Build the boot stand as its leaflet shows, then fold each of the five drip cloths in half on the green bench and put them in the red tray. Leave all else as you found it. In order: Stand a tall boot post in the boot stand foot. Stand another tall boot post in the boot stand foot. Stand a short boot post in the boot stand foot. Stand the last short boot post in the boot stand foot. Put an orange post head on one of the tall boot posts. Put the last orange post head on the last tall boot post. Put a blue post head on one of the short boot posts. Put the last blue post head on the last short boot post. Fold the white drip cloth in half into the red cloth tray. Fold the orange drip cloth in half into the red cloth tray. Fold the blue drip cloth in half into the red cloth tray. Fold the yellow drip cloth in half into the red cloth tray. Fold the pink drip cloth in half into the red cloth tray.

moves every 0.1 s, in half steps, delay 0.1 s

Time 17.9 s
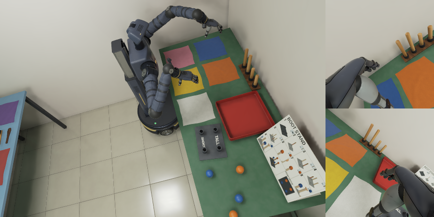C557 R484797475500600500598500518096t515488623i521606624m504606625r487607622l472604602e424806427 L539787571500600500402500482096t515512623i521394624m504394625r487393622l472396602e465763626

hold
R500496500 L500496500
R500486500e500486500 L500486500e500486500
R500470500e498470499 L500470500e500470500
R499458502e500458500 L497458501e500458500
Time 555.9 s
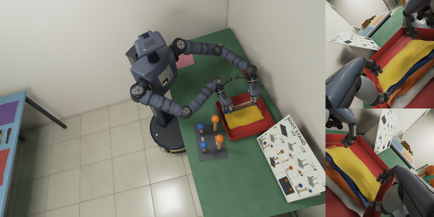C557 R548848442504598482546482413051t515513625i524580626m506580626r490540566l479539560e475801417 L591848453505598482498518598052t515487625i523420625m506420626r490460566l479461560e545808551

R463462501511472504500e483456438 L450460541511474504500
R465468502509474505500e482458446 L451468539509474504500
R471476502509478505500e483472459 L457476535509478505500
R478482502507482505500 L465482530507482505500
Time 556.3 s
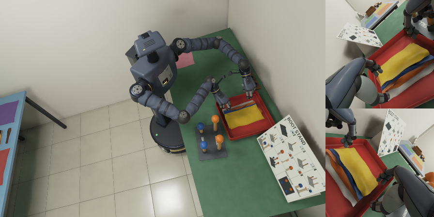C557 R542838443504600492561491421052t515513625i524580626m506580626r490540566l479539560e472792404 L583838462505600491481509598052t515487625i523420625m506420626r490460566l479461560e545801563

R485486501505486504500 L473486520505486504500
R489488500503490503500 L480490514503490503500
R494494500502494501500 L491494507
L497498503502498501500
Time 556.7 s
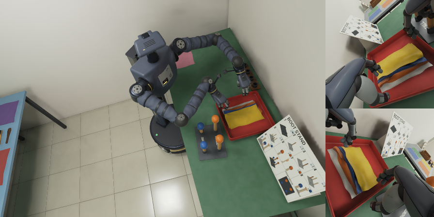C557 R537834444502600496570496429052t515513625i524580626m506580626r490540566l479539560e469790399 L575834467503600496468505595052t515487625i523420625m506420626r490460566l479461560e544798568

hold
hold
hold
B499500504
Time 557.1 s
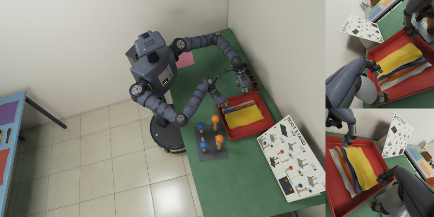C557 R537834444502600497571496430052t515513625i524580626m506580626r490540566l479539560e469790399 L575834468502600497466503594052t515487625i523420625m506420626r490460566l479461560e544798568

B496500511
B493500521
R499498504 B491500529
L499498504 B488500537
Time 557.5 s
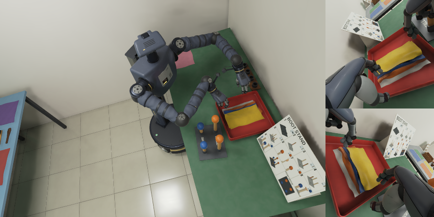C557 R537834448502600497574496432052t515513625i524580626m506580626r490540566l479539560e470790401 L575834473502600497464503593052t515487625i523420625m506420626r490460566l479461560e540798573

R501498503 B486499544
L499500502 B484499551
B481499557
B479499563
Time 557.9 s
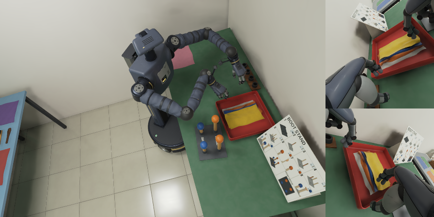C557 R539834466503600497582496442052t515513625i524580626m506580626r490540566l479539560e478790411 L572834496503600498452503588052t515487625i523420625m506420626r490460566l479461560e526798590

R497500503 L497498503 B478499569
B476498573
B475498577
B474498579
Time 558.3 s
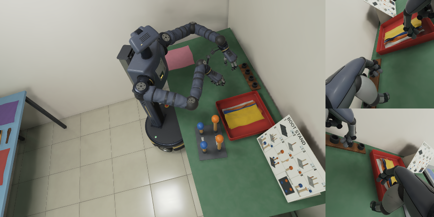C557 R536834491503600498590496457052t515513625i524580626m506580626r490540566l479539560e487790429 L564834527503600498438503578052t515487625i523420625m506420626r490460566l479461560e498798614

B473498581
B472498583
R498498499 L498498499 B472498584
B473498584
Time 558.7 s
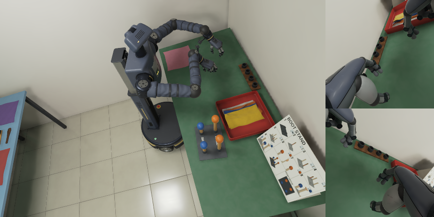C557 R524834528504600499598496483052t515513625i524580626m506580626r490540566l479539560e493790452 L541834570503600499419503559052t515487625i523420625m506420626r490460566l479461560e458798634

B473498583
B474498581
B474498578
B476498574
